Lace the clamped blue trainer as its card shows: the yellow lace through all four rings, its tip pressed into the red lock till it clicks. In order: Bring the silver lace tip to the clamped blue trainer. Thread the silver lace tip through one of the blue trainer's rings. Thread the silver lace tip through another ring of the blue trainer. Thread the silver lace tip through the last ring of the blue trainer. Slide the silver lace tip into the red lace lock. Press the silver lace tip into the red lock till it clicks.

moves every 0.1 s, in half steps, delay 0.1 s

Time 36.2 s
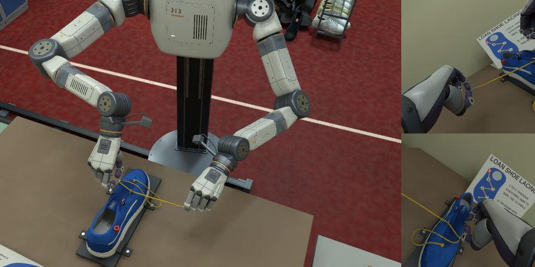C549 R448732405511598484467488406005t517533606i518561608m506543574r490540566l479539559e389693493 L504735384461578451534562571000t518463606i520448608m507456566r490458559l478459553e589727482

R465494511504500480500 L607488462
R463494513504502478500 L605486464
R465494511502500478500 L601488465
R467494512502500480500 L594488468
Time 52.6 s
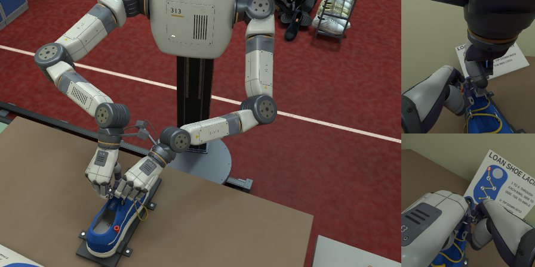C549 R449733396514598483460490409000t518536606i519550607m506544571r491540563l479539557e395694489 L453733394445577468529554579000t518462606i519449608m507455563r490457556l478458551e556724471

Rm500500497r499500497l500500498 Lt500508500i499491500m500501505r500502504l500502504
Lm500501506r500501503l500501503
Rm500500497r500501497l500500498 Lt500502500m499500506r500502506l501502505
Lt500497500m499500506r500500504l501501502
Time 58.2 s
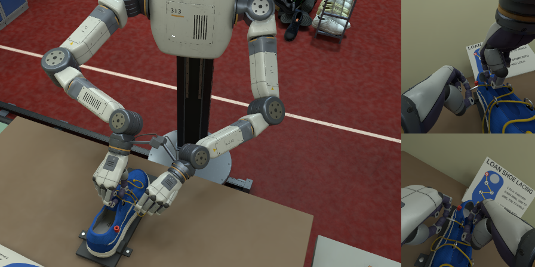C549 R452736392505596474457478412004t517533607i518561608m507543574r490540566l479539560e401696485 L466738385438569462521562576000t518463606i520449608m507455565r490458558l478459553e565727474

R511464496496492487500 L561484480493500476500e553450478
R522470492495488483500 L581486473496500487500e564452486
R529478489494486478500 L592486469
R531482488495486476500 L597486466
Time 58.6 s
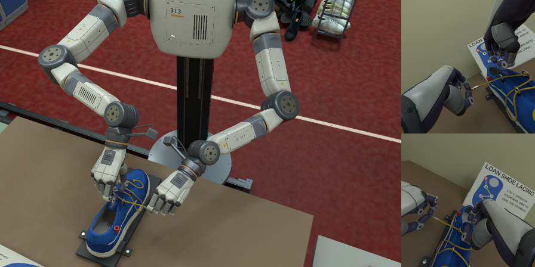C549 R454728391513595472460479411004t517533607i518561608m507543574r490540566l479539560e399694486 L479735381454577456534561571000t518463606i520449608m507456566r490458559l479460554e575718470

R529484489494486478500 L590488469
R522492492495490483500 L566490477
R513500495496494489500 L544494484
L520498492
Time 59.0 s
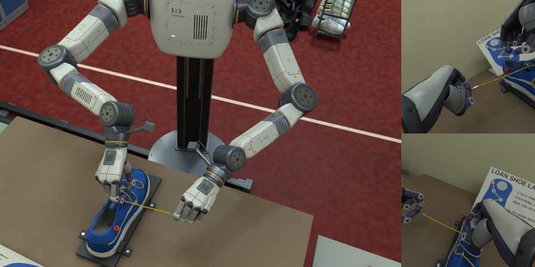C549 R460725389528591470465481408004t517533607i518561608m507543574r490540566l479539560e398695487 L496732375454577456534561571000t518463606i520449608m507456566r490458559l479460554e586710470

hold
hold
hold
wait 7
L491496504
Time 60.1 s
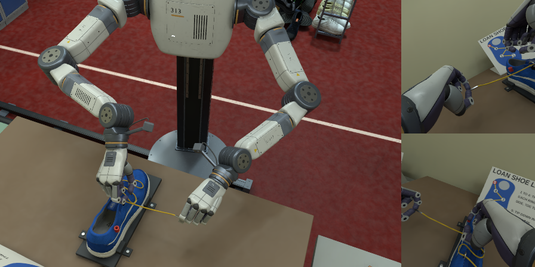C549 R461725388530590470465481408004t517533607i518561608m507543574r490540566l479539560e398696487 L498732374454577456534561571000t518463606i520449608m507456566r490458559l479460554e588708469

L480492508500498500500
L460486514500496500500
R500500500500498500500 L441482521500496500500
L421480527500494502500
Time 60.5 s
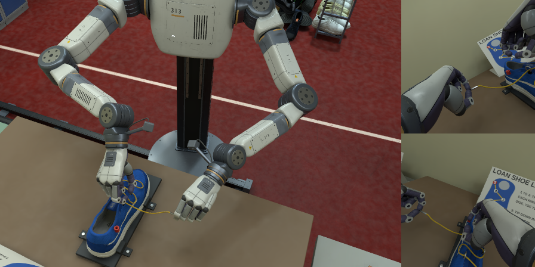C549 R461725388530590470465481408004t517533607i518561608m507543574r490540566l479539560e398696487 L493730376454577456533561572000t518463606i520449608m507456566r490458559l479460554e586711470

L412480531500492502500e438534496
L412486531500492502500
L425490526500494502500
L445498520500496502500
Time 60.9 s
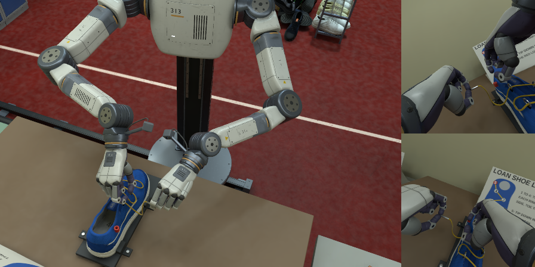C549 R461725388531590470466481408004t517533607i518561608m507543574r490540566l479539560e398696487 L477727382455577454529561573000t518463606i520449608m507456566r490458559l479460554e575717469

L465498511
L482500507500498500500
hold
hold
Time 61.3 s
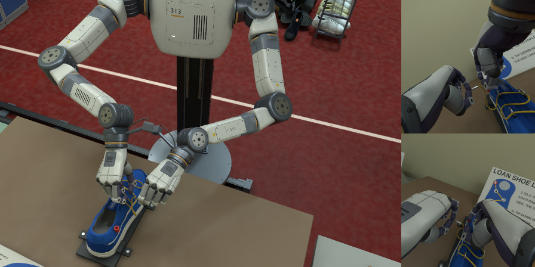C549 R461725388531590470466481408004t517533607i518561608m507543574r490540566l479539560e398696487 L471727384456576453528562574000t518463606i520449608m507456566r490458559l479460554e568720469

hold
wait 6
R511506498502502502500
R522510494503504505500
R528512491
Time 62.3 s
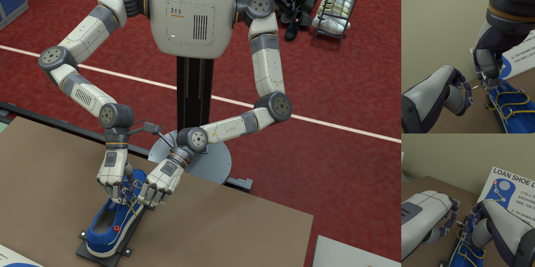C549 R462726388530591470466481408004t517533607i518561608m507543574r490540566l479539560e398696487 L471727384456576453528562574000t518463606i520449608m507456566r490458559l479460554e568720470

R526512491501502504500
hold
hold
hold
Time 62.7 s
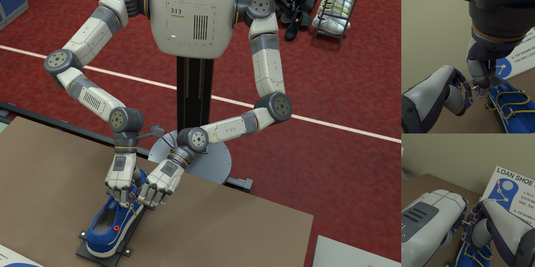C549 R466728387527592471465481408004t517533607i518561608m507543574r490540566l479539560e403696484 L471727384456576453528562574000t518463606i520449608m507456566r490458559l479460554e568720469

Rt500504499i500495500
hold
Ri500495500
Rt500502500i501495500
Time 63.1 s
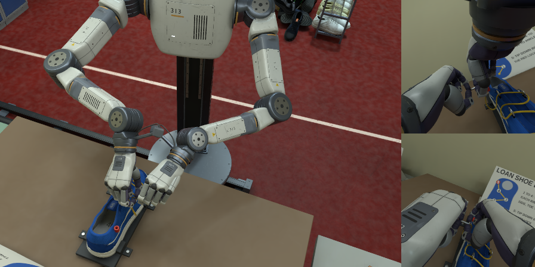C549 R466728387527592471465481408000t517536606i518557608m507543574r490540566l479539560e403696484 L471727384456576453528562574000t518463606i520449608m507456566r490458559l479460554e568720470

R500500500i501495500
Rt500498500i500500499
Rt500502498i500497498m500500499r500500499l500500499
Rt501505497i501494497m500500497r500500497l501500497
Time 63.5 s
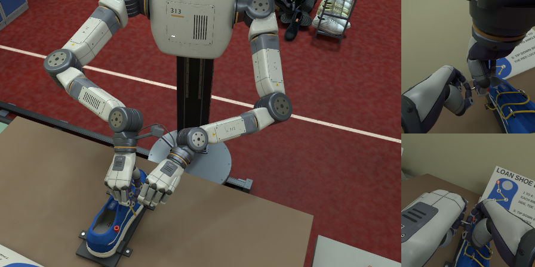C549 R466728387527592471465481408000t517536606i519554608m507543574r490540566l479539560e403696484 L471727384456576453528562574000t518463606i520449608m507456566r490458559l479460554e568720470

Rt501507497i501493497
Rm500500497r500500497l501501497
Rm500500497r500500497 Lt501498499i500503498
Rm500500497r500500497l500500498 Lt500499500i500501499
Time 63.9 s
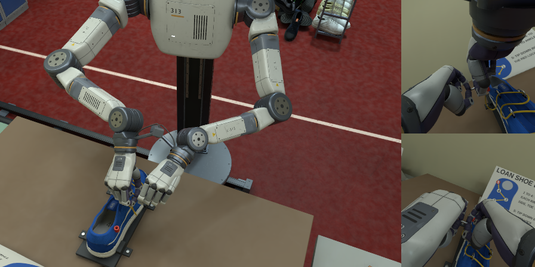C549 R466728387527592471465481408000t518538606i519552607m507543571r490540563l479540557e403696484 L471727384456576453528562574000t518463606i520449608m507456566r490458559l479460554e568720469

Rm500500497r500500497l500500498 Lt500501500i500499500
Rm500500497l500500498 Lt500503500i500497500
Rm500500497r500501497l500501498 Lt500506500i500495500
Lt500508500i499491500m500501503r500501503l500500502
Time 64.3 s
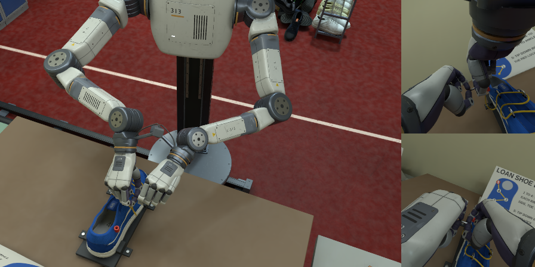C549 R466728387527592471465481408000t518538606i519552607m507543567r490540559l479540554e403696484 L471727384456576453528562574000t517464606i519448608m507456566r490458559l479460554e568720470

Rm500500497l500501498 Lt500505500m500500506r500502503l500500503
Rt501505498i501496498m500501498r499501499 Lt500499500m500500506r500502504l500500503
Rt500503499i500497499l500501499 L500498498m500500504r500501503
Rt500502499i500498499m500501501r500501500 L509496496m500500503l500500502
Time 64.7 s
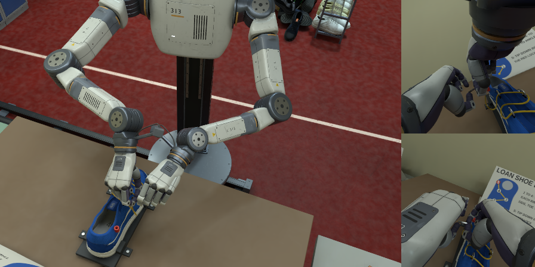C549 R466728387527592471465481408000t518538606i519552607m507544564r490541557l478541552e403696484 L471727384456576453528562574007t517470606i518439608m507457571r490460562l478460556e568720469

Rm500500502r500501501l501499501 L518494493t500499500r500500502
Rr500500502l501499502 L524494493
Rm499500502 L524492493r500499502l500501501
hold
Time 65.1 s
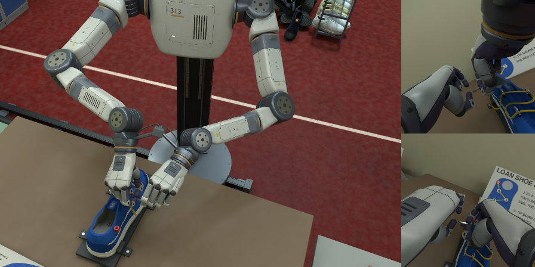C549 R466728387527592471465481408000t517537606i519552608m507544565r490542558l479541553e403696484 L474726383456576453528562574005t518468606i518439608m507457574r490460565l478460558e570719469

L507498497
L500500500l501500501
hold
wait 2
R498498498498498508500 L512494502
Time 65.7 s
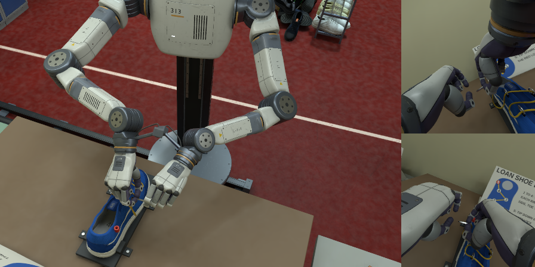C549 R466728387527592471465481408000t517537606i519552608m506544566r490542559l479541553e403696484 L475725382456576453528562574005t518467606i518439608m507457574r490459567l479461560e571718469

R497498493499496516500 L529488506
R496496489498492528500 L559476510e560482508
R495494487499490535500 L583470513e579474512
R495492487498490538500 L597462515
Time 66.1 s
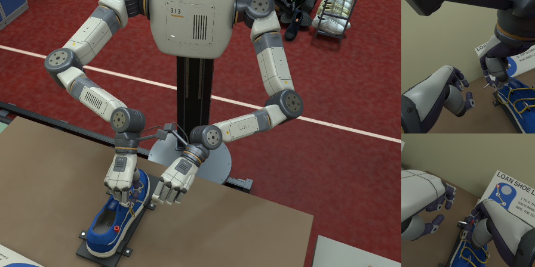C549 R464728385517594471471477407000t517537606i519552608m506544566r490542559l479541553e404694482 L483722383456576453527562574005t518467606i518439608m507457574r490459567l479461560e576717470

R493494486496490540500 L593464517
R492496488496490540500 L571470514
R491496486498488540500 L547482507
R493496486498488538500 L522492504
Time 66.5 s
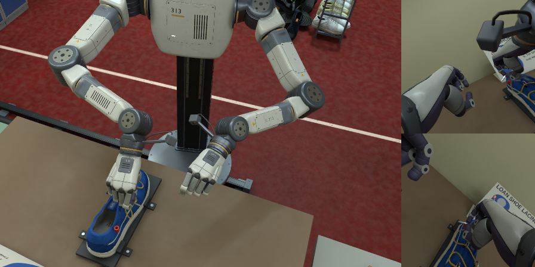C549 R462727383493595470484469406000t517537606i519552608m506544566r490542559l479541553e408689479 L499716386456576453527562574005t517467606i518439608m507457574r490459567l479461560e592712473

R493496486498490540500 L508496500
R492498488496490540500
R493498486496490540500
R493500486498488540500
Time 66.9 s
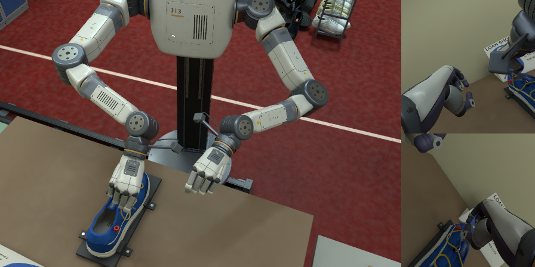C549 R460726381474591468498467406000t517537606i519552608m506544566r490542559l479541553e413685477 L501715386456576453528562574005t517467606i518439608m507457574r490459567l479461560e595711474

R493500486498490540500e525472489
R492502488498490540500e522462492
R490504488496490538500e525460489
R492506488496488538500e524460491
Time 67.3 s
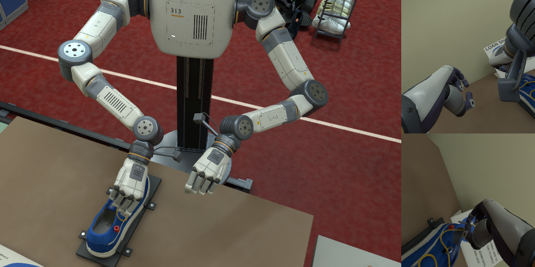C549 R457726378452581465514467407000t517537606i519552608m506544566r490542559l479541553e417681475 L501715386456576453528561574005t517467606i518439608m507457574r490459567l479461560e595711474

R490508488498488538500e528470491 L500504502
R491506486498488538500e526478493
R490512488498490540500e525494495
R490512488496490540500e524504495
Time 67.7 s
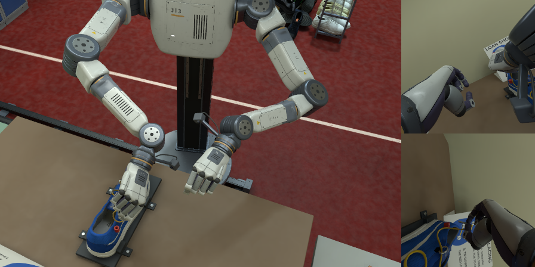C549 R455726375435564459531473409000t517537606i519552608m506544566r490542559l479541553e422674473 L501715386456576453528562574005t517467606i518439608m507457574r490459567l479461560e595711474

R490512488498490540500e519510496
R490518488499490536500e519512496
R490526490498490532500
R495528495498494520500
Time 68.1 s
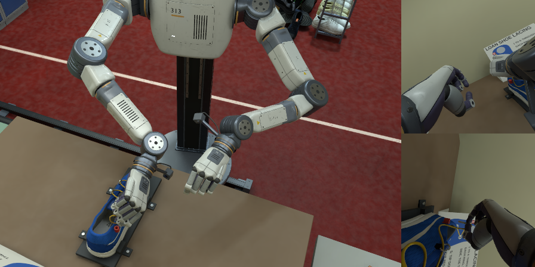C549 R452729372423545454543482411000t517537606i519552608m506544566r490542559l479541553e426676472 L501715386456576453528562574005t517467606i518439608m507457574r490459567l479461560e595711474

R496526497
R500518500500500502500
hold
hold
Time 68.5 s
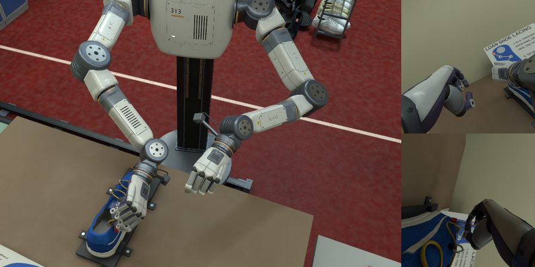C549 R451733372422539452546484412000t517537606i519552608m506544566r490542559l479541553e428679472 L501715386456576453528562574005t517467606i518439608m507457574r490459567l479461560e595711474

hold
R500502500502500502500
R500504498501500504500
R500508498
R500510500
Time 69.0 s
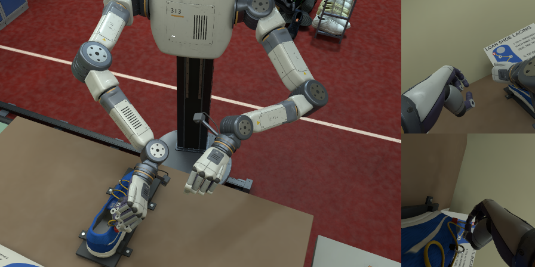C549 R452733372421538452546485412000t517537606i519552608m506544566r490542559l479541553e429679472 L501715386456576453528562574005t517467606i518439608m507457574r490459567l479461560e595711474

R498510500
R500508500m500500501r500500501l500500501
R500506500t500501499i500500499m500500502r500500502
Rt500498500i499505500m500501503r500498503l500500502
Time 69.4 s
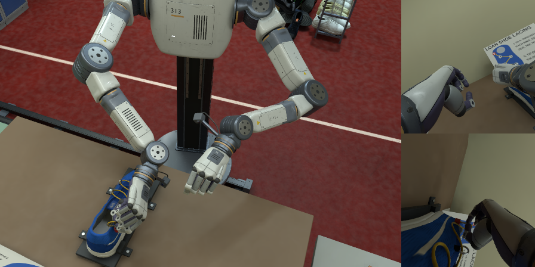C549 R451735372421538452546485412000t517537606i519552608m506544566r490542559l479541554e430680471 L501715386456576453528562574005t517467606i518439608m507457574r490459567l479461560e595711474

Rt500496501i499508500m500499507r500498504l501498504
Rt500495501m500499506r500498504
Rr500500502l501499503
Ri500502500r500500502l500500502
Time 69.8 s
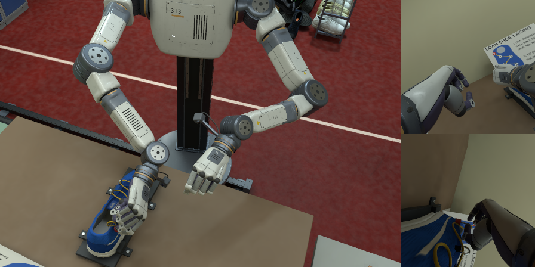C549 R452735372421538452546485412003t517533606i518560607m506543574r490539564l479539558e430681471 L501715386456576453528562574005t517467606i518439608m507457574r490459567l479461560e595711474

R500494500503500507500
R500488500504502513500r500501501
R502478498506502522500
R505474497509502528500
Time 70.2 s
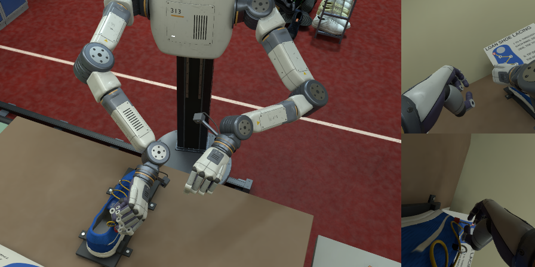C549 R451734372419535453546488412005t517533606i518561608m506543574r490540566l479539559e431680471 L501715386456576453528562574005t517467606i518439608m507457574r490459567l479461560e595711474

R504478489507502526500
R504488480505502517500
R505498475
R503500476
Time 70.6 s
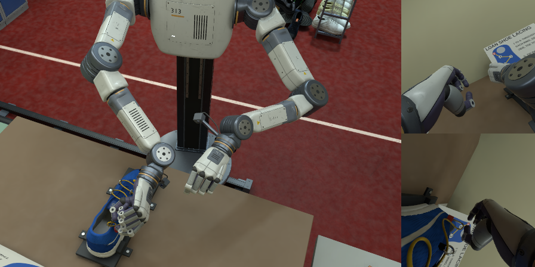C549 R452730370414525455546499411005t517533606i518561608m506543574r490540566l479539559e436679470 L501715386456576453528562574005t517467606i518439608m507457574r490459567l479461560e595711474

R503502486
hold
hold
R500500500
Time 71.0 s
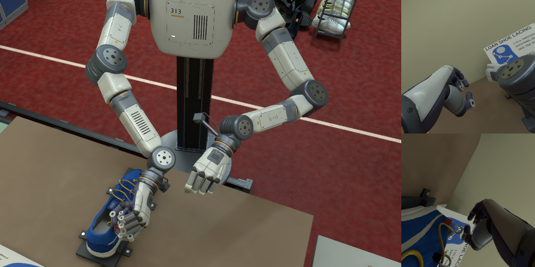C549 R452730367414524456546500411005t517533606i518561608m506543574r490540566l479539559e439681470 L501715386456576453528562574005t517467606i518439608m507457574r490459567l479461560e595711474

hold
R500504500
R500512500
R500520500
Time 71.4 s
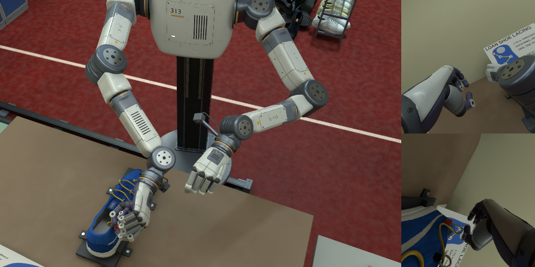C549 R452730367414524456546500411005t517533606i518561608m506543574r490540566l479539559e439681470 L501715386456576453528562574005t517467606i518439608m507457574r490459567l479461560e595711474

R500526500
R500530500
R500534500t502500500
R500538500t504500500
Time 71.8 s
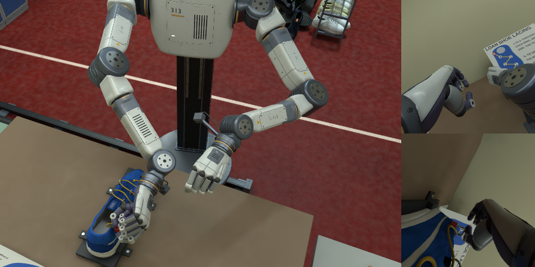C549 R452734367414524455546500411004t514533606i518561608m506543574r490540566l479539559e441683470 L501715386456576453528562574005t517467606i518439608m507457574r490459567l479461560e595711474

R500540498t506500500
R502538500t509500501
hold
R502526500t512499501
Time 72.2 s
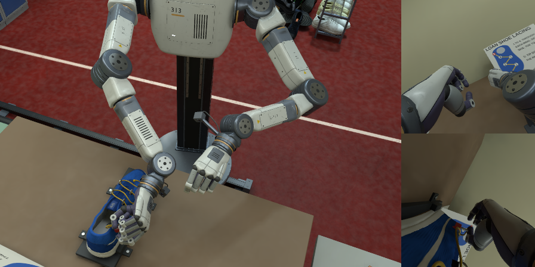C549 R452736367413523456545500411004t509534605i518561608m506543574r490540566l479539559e442686471 L501715387456576453527562574005t517467606i518439608m507457574r490459567l479461560e595711474

R502516498t513500501
R502500498t515500500
R502480500t516500500
R502462500t515500499e480472500
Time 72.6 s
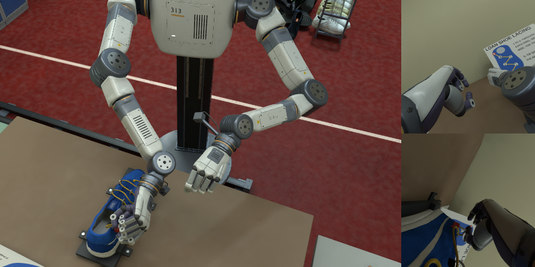C549 R452734367414524456546500411005t515532606i518561608m506543574r490540566l479539559e442685470 L501715387456576453528562574005t517467606i518439608m507457574r490459567l479461560e595711474

R502450500t511501499e477468502
R500450500
R502458500t498501500
R498472500t493500501
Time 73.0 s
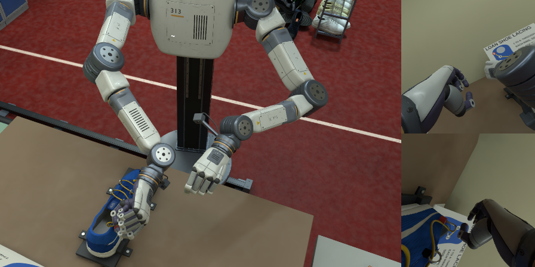C549 R452726367414524455546500411004t527533606i518561608m506543574r490540566l479539559e438679470 L501715386456576453528562574005t517467606i518439608m507457574r490459567l479461560e595711474

R498488500500500500500t492500501
Rt494499500
hold
hold
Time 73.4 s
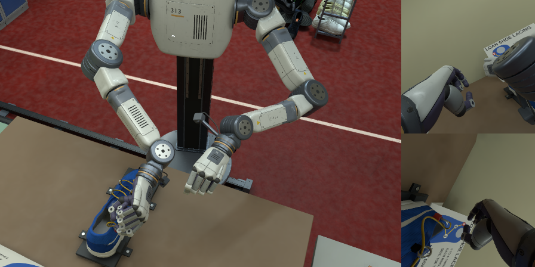C549 R452723367414524455546500411004t519533606i518561608m506543574r490540566l479539559e437677470 L501715386456576453528562574005t517467606i518439608m507457574r490459567l479461560e595711474

R500488500t499494500i499506500 L502498502t500506500i499494500
R498472502t498486501i498516500 L504496503t499515501i498484499
R486448509t498487502i498514500 L505492505t497514500
R471436523t498491501 L507490507t498509500
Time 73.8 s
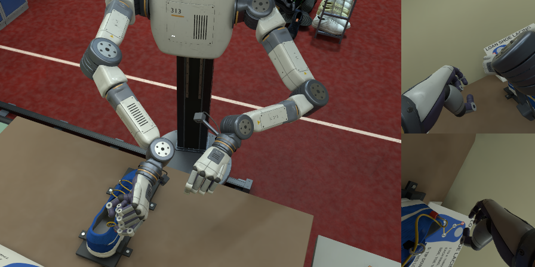C549 R452721367414524455546500411015t517526606i517569608m506543574r490540566l479539559e436675470 L501715386456576453528561574015t517474607i517432608m507457574r490459567l479461560e595711474

R445440542t499496500 L508486510t500503499
R423458558e407436526 L510482512t501501500
R409476567e403434536 L513478515
R407482569e406442542 L515476515
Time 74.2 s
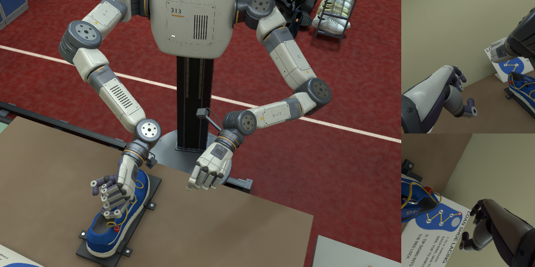C549 R441710375414524455546500411028t516517607i516577608m506543574r490540566l479539559e423664474 L503712388456576453527562574028t516483607i516423607m507457574r490459567l479461560e597710475

R404484571 L519474518
R407484569 L519474518
R407484569 L515476515
R409484567 L512480513
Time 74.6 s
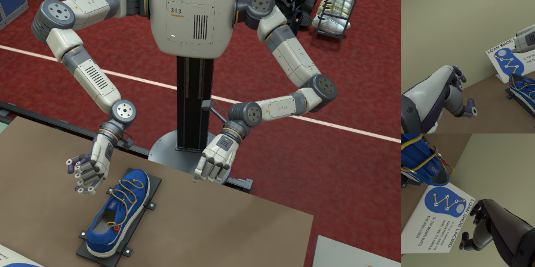C549 R426707388414524455546500411028t516517607i516577608m506543574r490540566l479539559e405654483 L506707391456576453527562574028t516483607i516423607m507457574r490459567l479461560e601707476

R416488563 L510484510
R426488554e440480557 L509488508
R445492542e462472545 L507492505
R462492529e486466530 L505494503
